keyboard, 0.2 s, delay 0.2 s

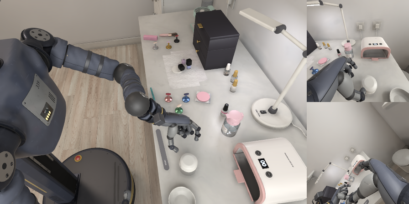R -38 465 97, 41 5 91, 89 21 -41, 96, tips 15 -12 123, 21 106 124, 4 106 125, -13 107 122, -28 104 102. L 69 588 313, 25 85 -46, -88 1 -47, 43, tips 15 -7 119, 15 -86 119, 6 -44 74, -10 -40 66, -21 -39 60. Camera 693, -5 76 65, 100 7 0

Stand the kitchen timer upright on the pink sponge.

L> s1 x1
